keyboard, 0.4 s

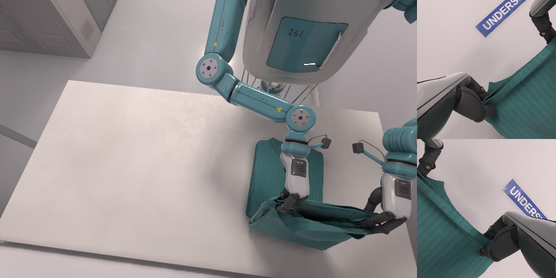R 210 549 49, -10 85 -52, -17 -53 -83, 1, tips 7 34 124, 21 46 124, 1 53 128. L 409 544 5, -14 85 -51, 23 53 82, 0, tips 17 -34 124, 22 -48 125, 8 -50 126. Base. Camera 860, 1 92 40, 100 -1 0

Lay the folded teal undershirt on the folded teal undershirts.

R> d6 f13 w28 k2 j1 x1 L> d7 f15 w28 k2 x1
